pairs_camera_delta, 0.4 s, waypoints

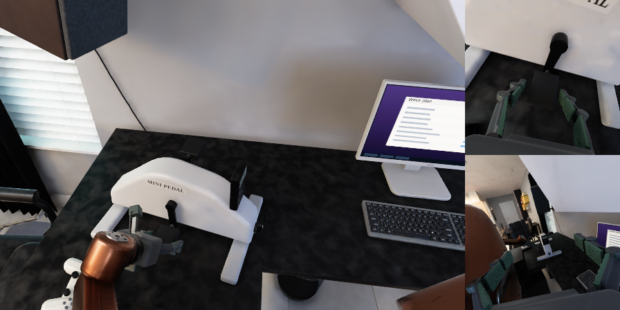R 641 42 397, -89 -24 38, 44 -59 67, 138. L -193 237 851, 18 17 97, 95 23 -21, 83. Camera 799, 4 -75 -66

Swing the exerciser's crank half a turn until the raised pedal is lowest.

R: position x=+0 y=+0 z=+0 rotation rx=+0.0 ry=+0.0 rz=+0.0 | L: position x=+3 y=+2 z=+15 rotation rx=-0.1 ry=-0.4 rz=+0.2
